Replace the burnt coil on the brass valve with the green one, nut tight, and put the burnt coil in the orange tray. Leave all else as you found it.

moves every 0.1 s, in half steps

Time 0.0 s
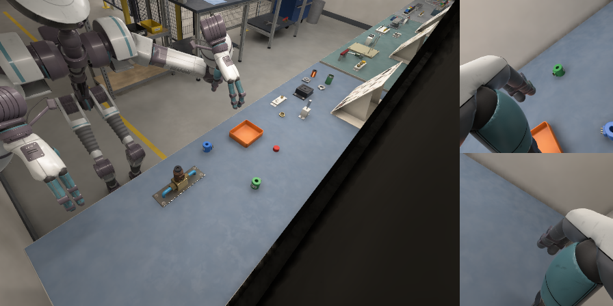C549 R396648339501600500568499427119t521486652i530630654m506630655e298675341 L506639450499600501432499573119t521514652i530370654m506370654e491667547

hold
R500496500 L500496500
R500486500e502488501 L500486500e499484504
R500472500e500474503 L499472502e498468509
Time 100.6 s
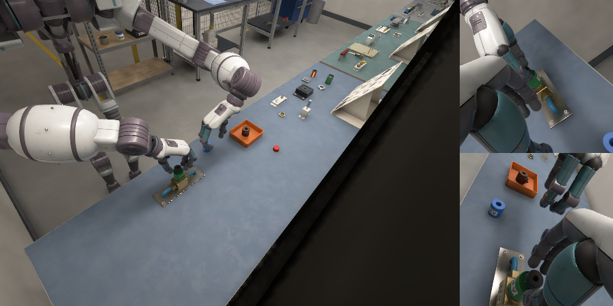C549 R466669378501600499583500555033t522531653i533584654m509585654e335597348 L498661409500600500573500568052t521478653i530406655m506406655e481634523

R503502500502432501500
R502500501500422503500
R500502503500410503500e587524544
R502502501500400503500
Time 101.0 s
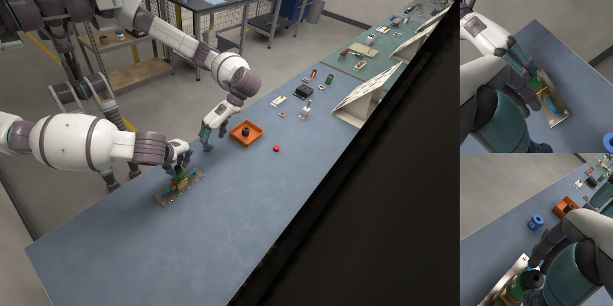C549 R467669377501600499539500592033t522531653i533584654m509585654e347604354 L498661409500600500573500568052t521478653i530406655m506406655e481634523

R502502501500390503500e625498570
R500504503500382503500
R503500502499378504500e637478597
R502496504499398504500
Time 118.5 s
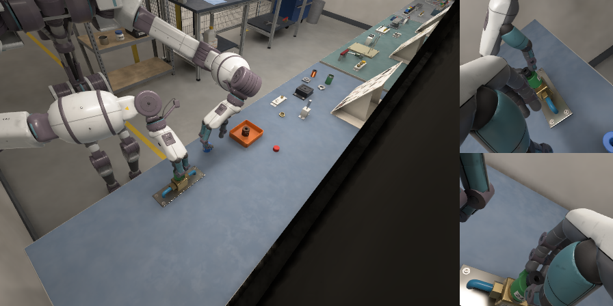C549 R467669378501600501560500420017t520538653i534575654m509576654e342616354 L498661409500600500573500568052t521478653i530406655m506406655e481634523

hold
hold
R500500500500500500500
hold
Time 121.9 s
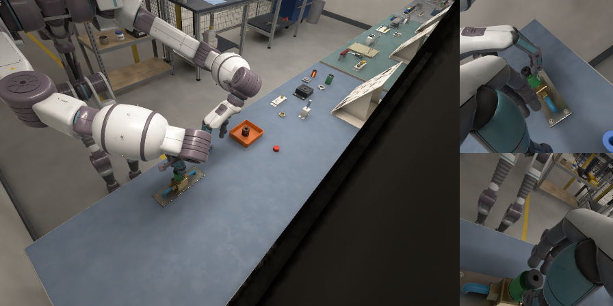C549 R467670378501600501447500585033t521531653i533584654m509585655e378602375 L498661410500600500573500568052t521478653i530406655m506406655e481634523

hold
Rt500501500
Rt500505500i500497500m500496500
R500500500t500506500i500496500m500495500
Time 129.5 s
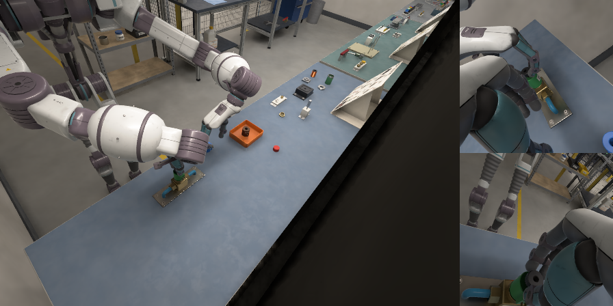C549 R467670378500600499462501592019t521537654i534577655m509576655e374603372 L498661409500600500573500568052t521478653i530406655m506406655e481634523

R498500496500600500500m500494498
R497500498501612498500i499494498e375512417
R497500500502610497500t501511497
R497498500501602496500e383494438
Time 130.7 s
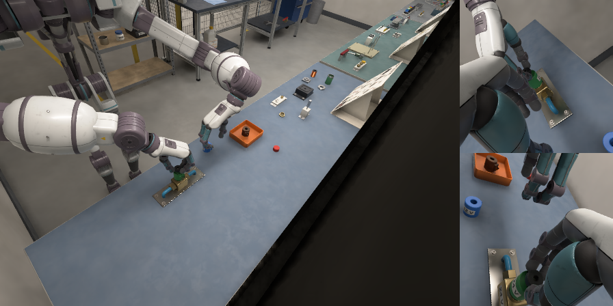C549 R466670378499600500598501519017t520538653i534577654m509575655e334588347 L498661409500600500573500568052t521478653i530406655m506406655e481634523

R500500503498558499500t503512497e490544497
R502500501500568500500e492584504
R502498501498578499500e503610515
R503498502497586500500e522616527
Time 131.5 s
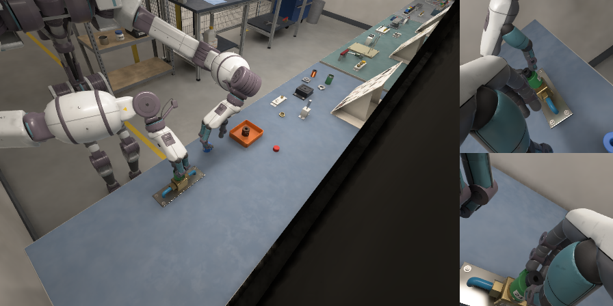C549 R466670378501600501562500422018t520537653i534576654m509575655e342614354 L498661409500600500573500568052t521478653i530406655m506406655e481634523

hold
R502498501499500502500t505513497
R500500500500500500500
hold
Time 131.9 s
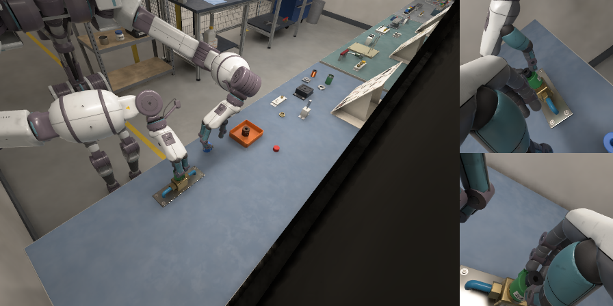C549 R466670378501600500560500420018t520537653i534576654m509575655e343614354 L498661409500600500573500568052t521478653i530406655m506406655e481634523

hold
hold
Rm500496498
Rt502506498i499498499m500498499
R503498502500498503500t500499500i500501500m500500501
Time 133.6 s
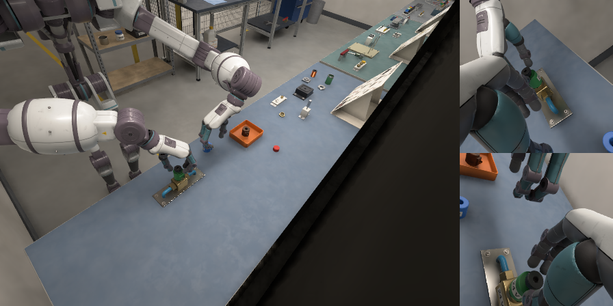C549 R467670378500600499599500516033t521531653i534584654m509585654e332597346 L498661409500600500573500568052t521478653i530406655m506406655e481634523

R500500497503436500500
R500500497503434500500
R501500498504434501500
R500500500503434502500
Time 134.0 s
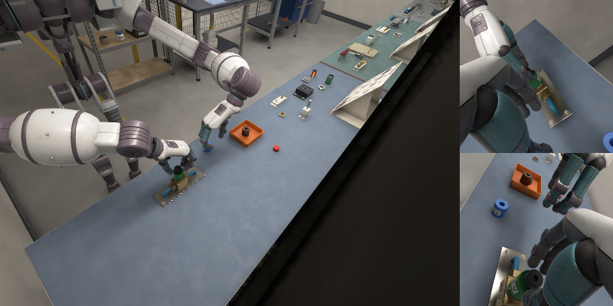C549 R466670377500600500581500558033t521531653i534584654m509585654e335601348 L498661409500600500573500568052t521478653i530406655m506406655e481634523

R502500501502426501500e556528525
R502500501502414501500
R502500501502406501500
R502500501500396503500e615500560
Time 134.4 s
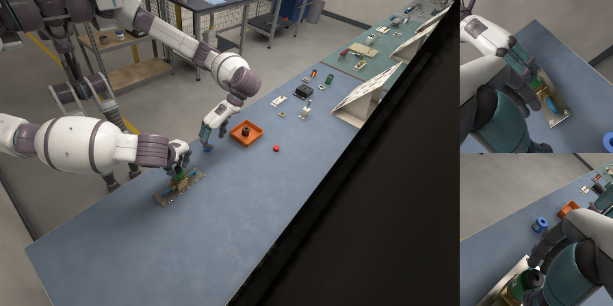C549 R466670377501600500533500594033t521531653i534584654m509585654e349607355 L498661409500600500573500568052t521478653i530406655m506406655e481634523

R502500501500388503500
R502500504500382503500e637476590
R502500504498382503500
R502496504498414503500
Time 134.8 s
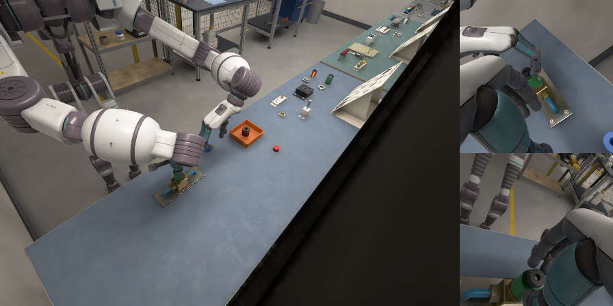C549 R467670377502600501454500589033t521531653i534584654m509585654e373604371 L498661409500600500573500568052t521478653i530406655m506406655e481634523

R499498504499458504500
hold
hold
hold
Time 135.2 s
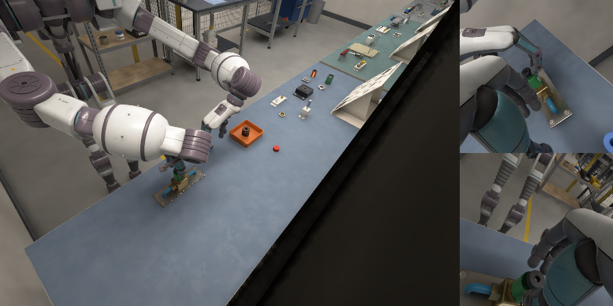C549 R466670377500600501446500584033t521531653i534584654m509585654e378603376 L498661409500600500573500568052t521478653i530406655m506406655e481634523

hold
Rt500503500i500499500m500498500
R502500501499502502500t500505500i500496500m500496500
R500500500t500505500m500496500
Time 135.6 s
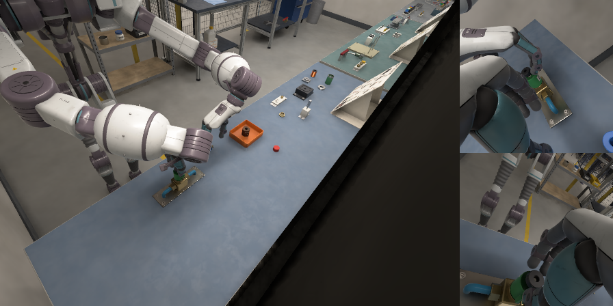C549 R467670377499600500447500585027t521534653i534582654m509582654e379603376 L498661409500600500573500568052t521478653i530406655m506406655e481634523

R500500500500502500500t500505500i500496500m500496500
R500500500500504500500t500504500i500496500m500496500
R500500500500506500500t500504500i500496500m500496500
R500500500500508500500t500499500i500496500m500495500
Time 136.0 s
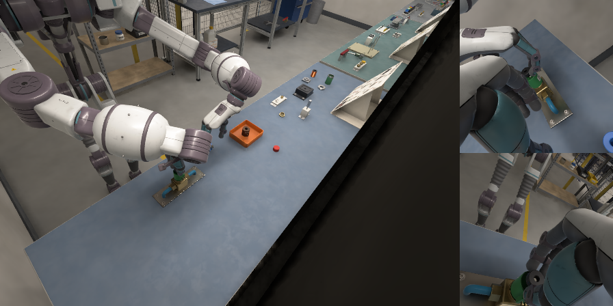C549 R467670377499600500449500586020t521537654i534578654m509578654e378603376 L498661409500600500573500568052t521478653i530406655m506406655e481634523

R500500500500516500500i500496500m499500500
R498500499498546499500t500504499i500499500m500499500e455504460
R498500499498576499500t501510498i499499499m500498499
R498500496501600498500t501513497i499496498m500496498e392516420
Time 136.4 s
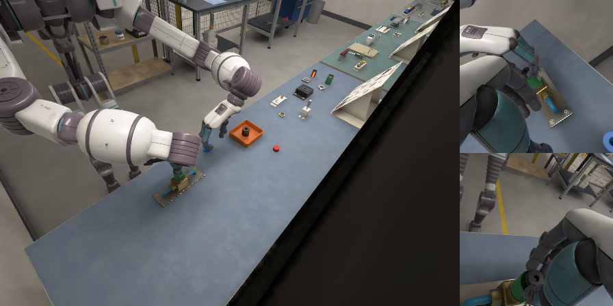C549 R467670377499600498485502599018t521538653i534577655m509577654e370604369 L498661409500600500573500568052t521478653i530406655m506406655e481634523

R498500499502612497500t502512497i499494498m500495498
R497498500502610497500e373510425
R499498502502602497500t501510497
R502498501501594496500e405476450
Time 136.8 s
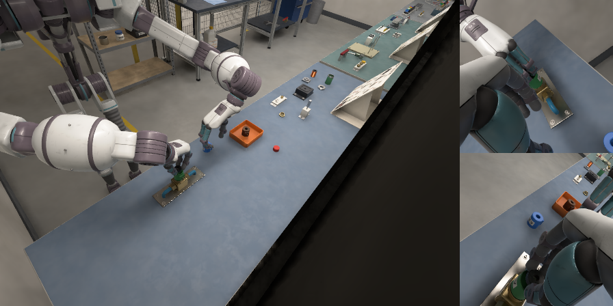C549 R466670377498600499557502582017t521539653i534577654m509577654e347605354 L498661409500600500573500568052t521478653i530406655m506406655e481634523

R500498503501582496500m499495498e425460460
R500498500501572496500
R502498501501568496500
R502498501500564497500e471448485
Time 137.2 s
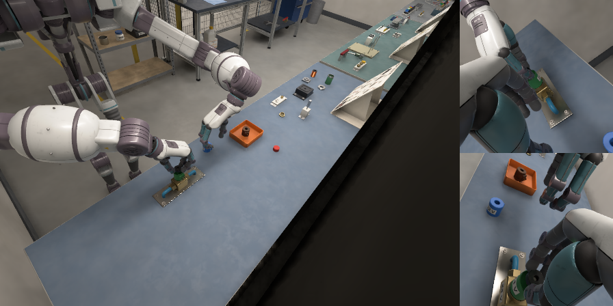C549 R466670378499600500591501543017t521539653i534576654m509576654e335597348 L498661409500600500573500568052t521478653i530406655m506406655e481634523

R502496501500560497500
R502498501501560498500e486476495
R502498501501560498500e487522497
R502498501500564500500e489564501
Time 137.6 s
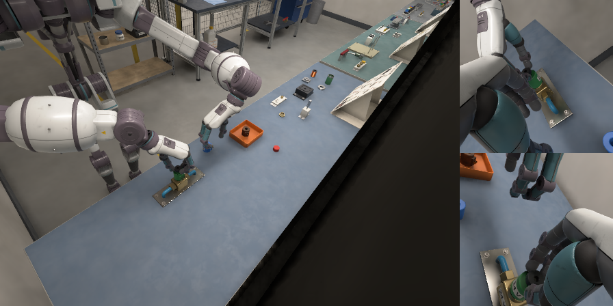C549 R466670378500600501600500501017t521539653i534576654m508576654e332593346 L498661409500600500573500568052t521478653i530406655m506406655e481634523

R503498502497572500500e499600512
R503498502497582500500e512622524
R502498501497592500500e532608534
R502498501497600500500
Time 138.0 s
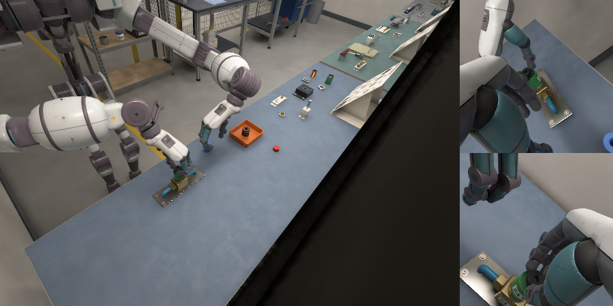C549 R466670378500600502583501445017t520538653i534576654m508576654e334614350 L498661409500600500573500568052t521478653i530406655m506406655e481634523

R503498502496594502500
R503498502496558502500
Rt503512497
hold
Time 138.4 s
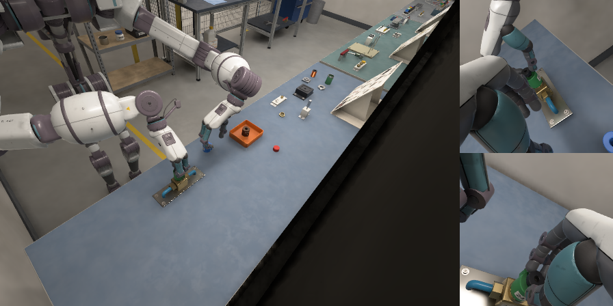C549 R467670378501600500560500420017t520538653i534575654m508576654e342619355 L498661409500600500573500568052t521478653i530406655m506406655e481634523

hold
R500500500500500500500
hold
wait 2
Rt503509498i499497499m500497499
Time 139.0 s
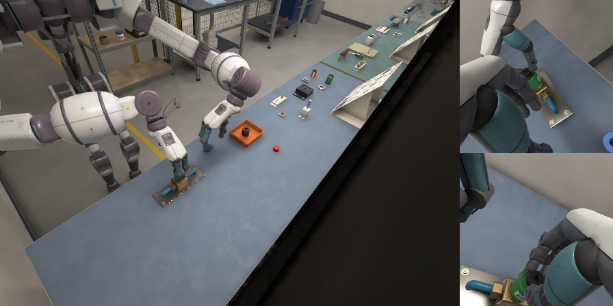C549 R467670378501600500560499420017t520538653i534575654m508576654e342619355 L498661409500600500573500568052t521478653i530406655m506406655e481634523

R503498500500498503500t501503500i500499500m500499500
R503498500500496503500t500499500i500501500m500501500
R502498501499494502500
R500500500499490502500i500501500m500501500
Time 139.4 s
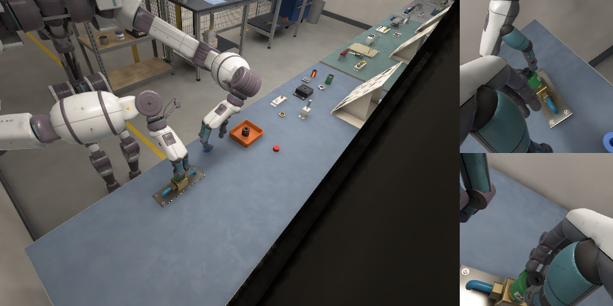C549 R467670378501600500561500421020t520536654i534576654m508577654e342619355 L498661409500600500573500568052t521478653i530406655m506406655e481634523

R498500499499482502500t500500499i500502500m500501500
R498500499502456501500t500498500i500504500m500503500
R498500499502426501500t501494500i500507500m500507500e447482474
R498500496503410500500t501495500e442470471
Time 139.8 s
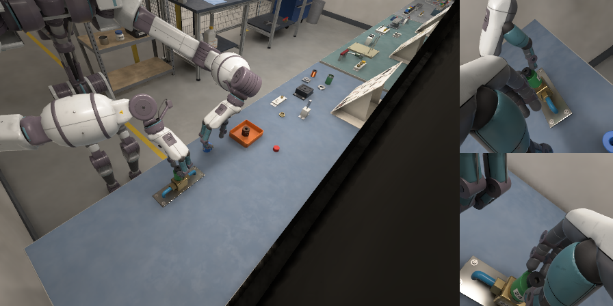C549 R467670378499600499582500443026t520534653i534580654m508581654e337617352 L498661409500600500573500568052t521478653i530406655m506406655e481634523

R498500496503404500500t501497500e454430468
R498502499504410498500i500502500m501501500e475400471
R502496497504424498500e493394480
R500498497504436498500e504422491
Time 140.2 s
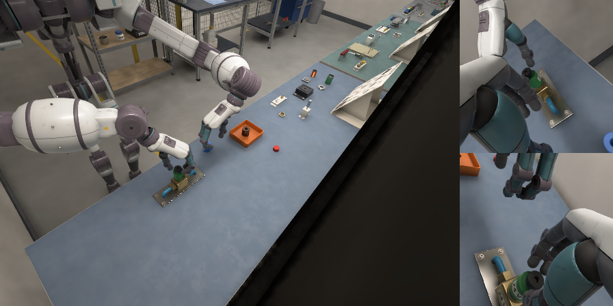C549 R467670378499600498600501502033t521531653i534584654m509584654e332599347 L498661409500600500573500568052t521478653i530406655m506406655e481634523

R500500497504440498500
R500500497503438500500
R500502497504436501500e520534510
R501500498504434501500
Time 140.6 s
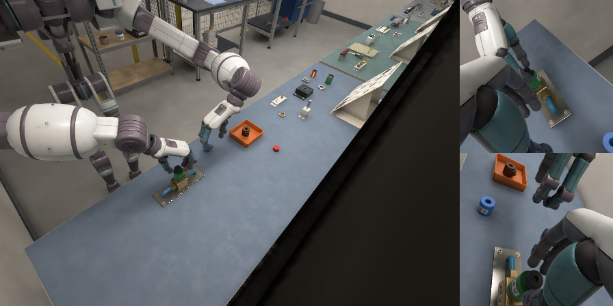C549 R466670377500600499590500544033t521531653i534585654m509584654e334599348 L498661409500600500573500568052t521478653i530406655m506406655e481634523

R502500501502434501500
R500502503502428501500
R502500501502416501500e574524534
R502502501502406501500
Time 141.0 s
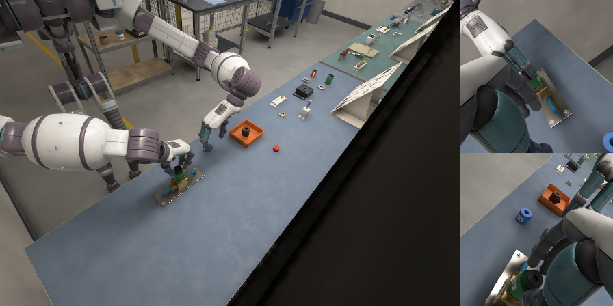C549 R466670377501600499556500583033t521531653i534585654m509584654e344606353 L498661409500600500573500568052t521478653i530406655m506406655e481634523

R502502501500396503500e615500560
R500502503500388503500
R502498504500382503500e636478589
R501500506499382504500
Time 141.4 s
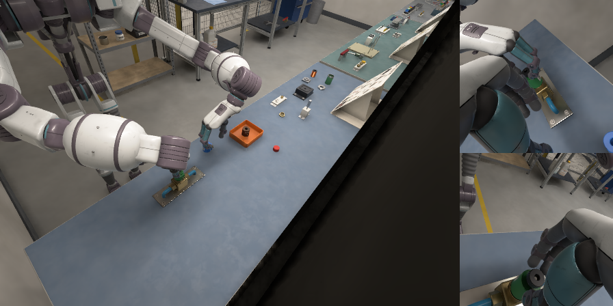C549 R466670377502600501482500598033t521531653i534585654m509584654e367605366 L498661409500600500573500568052t521478653i530406655m506406655e481634523

R502496504498414503500
R500498503496460505500
R497500498496490505500
hold
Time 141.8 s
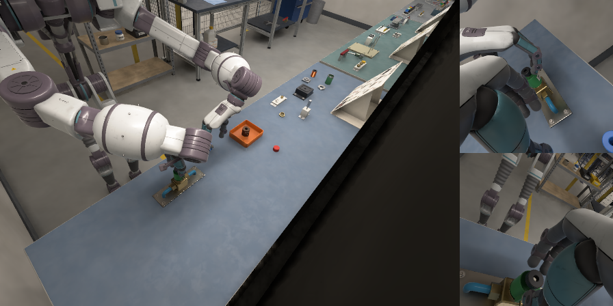C549 R467670377500600500446500584033t521531653i534585654m509584654e378603376 L498661409500600500573500568052t521478653i530406655m506406655e481634523

Rt500501500i500501500
Rt500505500i500497500m500496500
R502500501500500500500t500505500
Rt500505500m500496500
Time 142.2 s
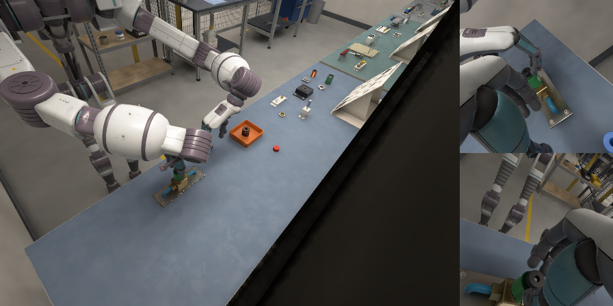C549 R467670377500600500446500584027t521534653i534583654m509581654e379603376 L498661409500600500573500568052t521478653i530406655m506406655e481634523

Rt500504500i500497500m500496500
R498500499500502500500t500504500i500497500m500496500
Rt500499500i500497500m500496500
R500500500500502500500i500496500m500501500
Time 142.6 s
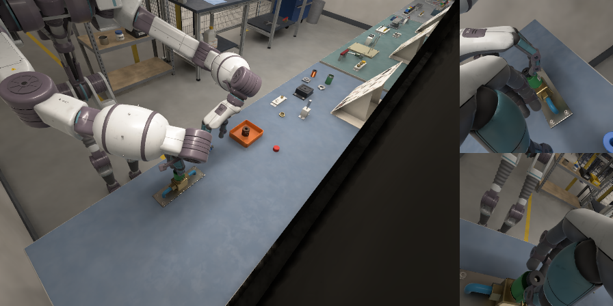C549 R467670377500600500447500585021t521537653i534579654m509578655e378603376 L498661409500600500573500568052t521478653i530406655m506406655e481634523

R500500500500502500500m500501500
R500500500500504500500i500496501
R500500500500504500500t501503500i499500500m500498500
R500500500500508500500t501512497i499496498m499494498
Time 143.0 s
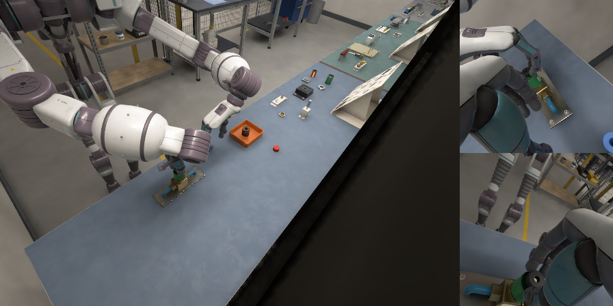C549 R467670377500600500449500586021t521536653i534576655m509579655e378603375 L498661409500600500573500568052t521478653i530406655m506406655e481634523

R500500500500512500500t502516496i499494498m499492497
R500500500500524500500t502517495i499493498m499492497e479498481
R500500500500536500500t502519494i498492497m500491496
R500498500500546500500t502521493i498491497m500490496
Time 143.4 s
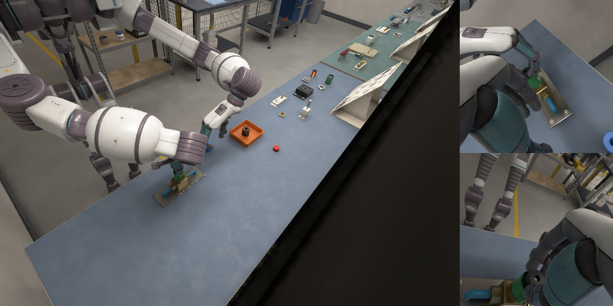C549 R467670377499600499464501593017t522539653i534576654m509577654e374603372 L498661409500600500573500568052t521478653i530406655m506406655e481634523

R500500500501548498500
R500498500501550498500t502524492i498488496m499488495
R499498502501550498500t501526491i498487496e443506459
R500498500501548498500t501524492i498488496
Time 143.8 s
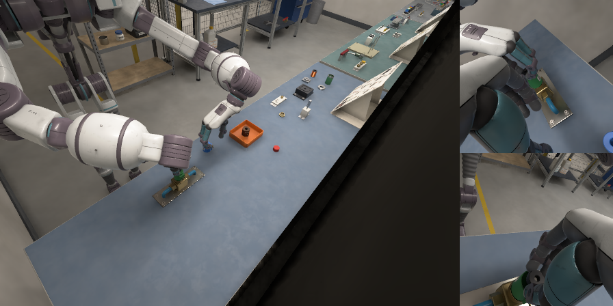C549 R466670377499600499498501600016t522540653i533576654m509576654e364606364 L498661409500600500573500568052t521478653i530406655m506406655e481634523

R500498500501544498500t502527490i498487495m499487494
R500498500501542498500t502529489i498486495
R500498500501540498500t501522493i498489497m500490496e452500471
R500498500501538498500t500521493i498490497
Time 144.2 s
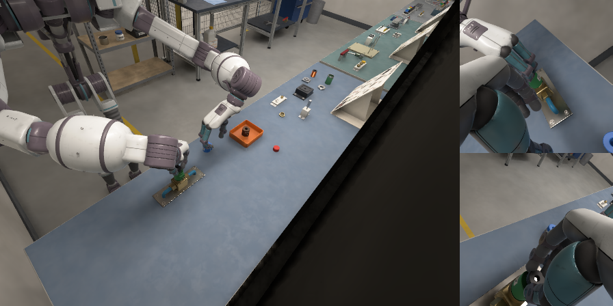C549 R466670377499600500528501596016t522540653i534575654m508576654e354606358 L498661409500600500573500568052t521478653i530406655m506406655e481634523

R500498500501536498500
R500498500500534497500
R500498500498534499500
R502498501500534500500t500523492e467490484
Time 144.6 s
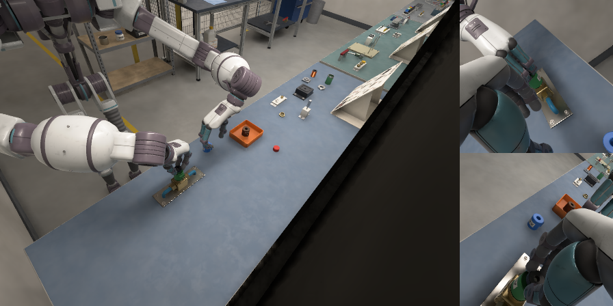C549 R466670377499600499552501586016t522539653i534576654m509576654e346606353 L498661409500600500573500568052t521478653i530406655m506406655e481634523

R502498501501534498500t500522493
R503498500501534498500
R500498500501534498500t501524491i498489496m499489495
R501498498498532499500t500523492
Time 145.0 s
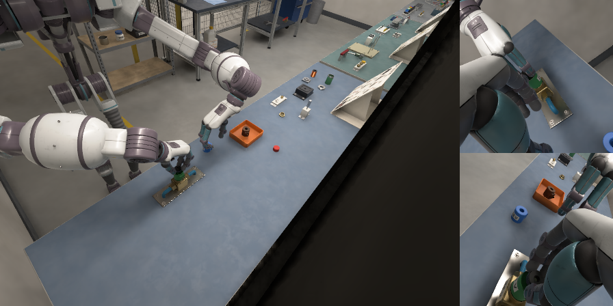C549 R466670378499600500571500571016t521539653i534575654m509576654e340604350 L498661409500600500573500568052t521478653i530406655m506406655e481634523

R503498500498532499500t501524491e477476487
R503498500498534499500t501524492
R501498498500534500500t501528490i498488496m500488495
R501498498500534500500t502531488i498486495m500486494
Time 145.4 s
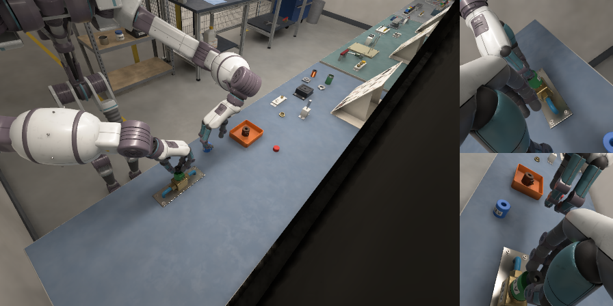C549 R466670378499600500586500552016t521539653i534575654m509576654e335600348 L498661409500600500573500568052t521478653i530406655m506406655e481634523

R503498500500534500500
R503496500498534499500
R501496498498534499500e492468494
R501496498498534499500
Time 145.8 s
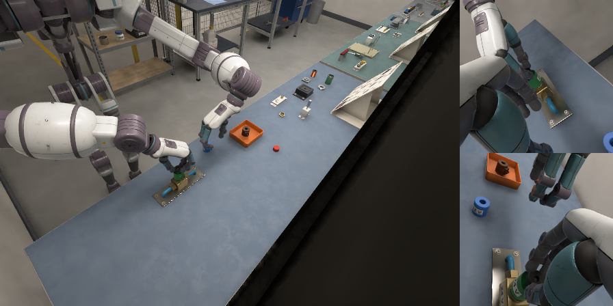C549 R466670378500600500596500530015t521540653i534575654m510576654e333595347 L498661409500600500573500568052t521478653i530406655m506406655e481634523

R503496500498534499500
R503496500500534500500
R504496498500534500500
R503498500498534499500e504486501
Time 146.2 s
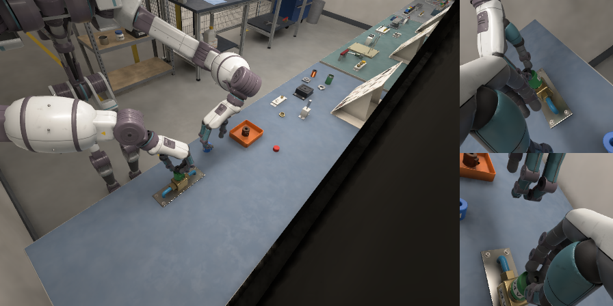C549 R466670378500600501600500506015t521539653i534574654m510576654e332592346 L498661409500600500573500568052t521478653i530406655m506406655e481634523

R503498500497534500500
R503496500499534502500
R504496498499534502500
R504496498498534499500
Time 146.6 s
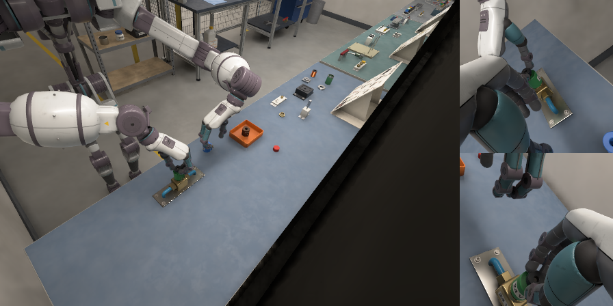C549 R466670378500600501598501482015t521539653i534574654m510576654e334591347 L498661409500600500573500568052t521478653i530406655m506406655e481634523

R501496498498536499500
R501496498497536500500e516500505
R503496500499534502500
R503496500499534502500
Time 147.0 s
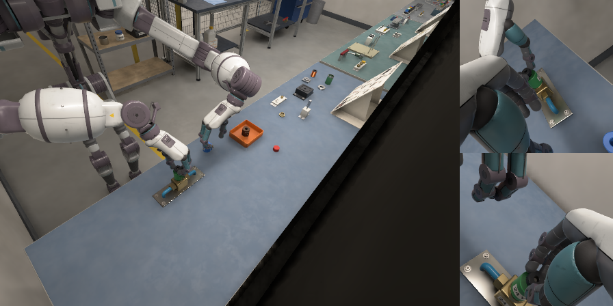C549 R466670378500600501591500458015t520539653i534574654m510576654e336592347 L498661409500600500573500568052t521478653i530406655m506406655e481634523

R501496498499534502500
R501496498497534500500
R501496498497536500500e529498512
R501496498499536502500t506532488i497488496m498484493
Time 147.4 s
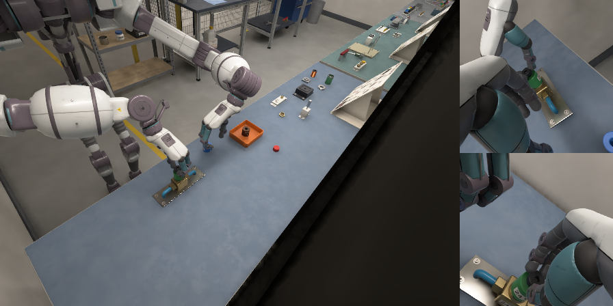C549 R466670378501600500578500438015t518540652i534574654m510577654e340593349 L498661409500600500573500568052t521478653i530406655m506406655e481634523

R502496497499534502500
R502496497499532502500
R500496497499528502500
R500496497499520502500t510532488m499483492
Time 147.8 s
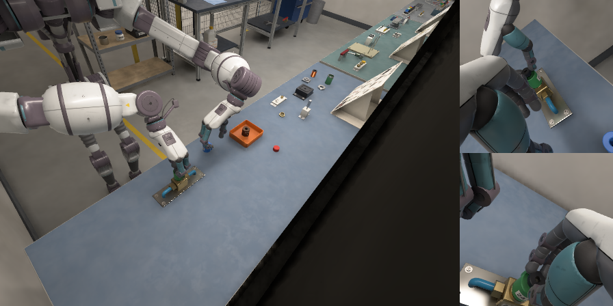C549 R467670379501600501563500422015t516539652i534573654m509578655e345595352 L498661409500600500573500568052t521478653i530406655m506406655e481634523

hold
R498500499500498500500
hold
hold
